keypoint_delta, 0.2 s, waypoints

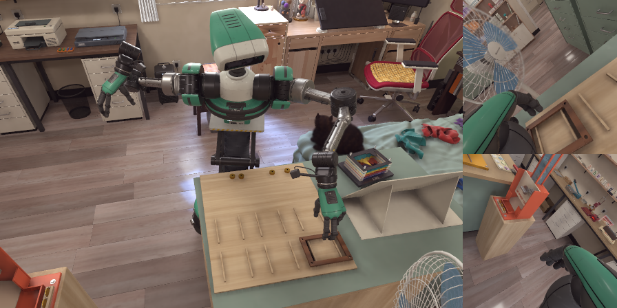R -442 616 975, 0 100 0, -71 0 -71, 96, tips 15 -12 123, 21 106 124, 4 106 125, -13 107 122, -28 104 102. L 297 804 561, 0 100 0, -17 0 99, 74, tips 15 -4 125, 23 -92 125, 6 -95 126, -10 -40 66, -21 -39 60. Base. Camera 925, 0 66 75, 100 0 0

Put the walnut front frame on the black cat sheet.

R500500499500501500500501500t500500500 L520534454503501480496501517t500488500i500511500m500512500r500500500l500500500 B500500500
